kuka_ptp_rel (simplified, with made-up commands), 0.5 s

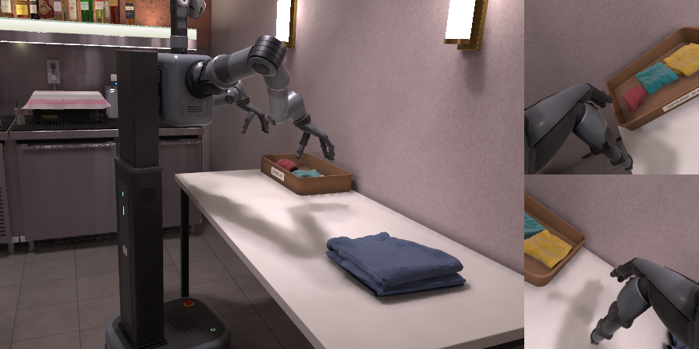R joints 63 110 -98 145 27 -51 97, 448 -321 1002, 0 0 -100, 96 -29 0, 96, tips 17 -13 122, 29 105 124, 6 107 125, -18 107 121. L joints 14 53 -26 130 30 -80 45, 525 204 1010, 0 0 -100, -99 11 0, 96, tips 17 13 122, 29 -104 124, 6 -107 125, -18 -107 121. Torso joints 729. Base. Camera -668 -1645 1367, 54 80 -25, 84 -55 4

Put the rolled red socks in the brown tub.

R: PTP_REL {A1 25.14, A2 0.58, A3 -26.47, A4 0.15, A5 -1.82, A6 0.11, A7 -1.04}
L: PTP_REL {A1 -1.83, A2 0.79, A3 1.19, A4 2.06, A5 -0.21, A6 -0.40, A7 0.66}
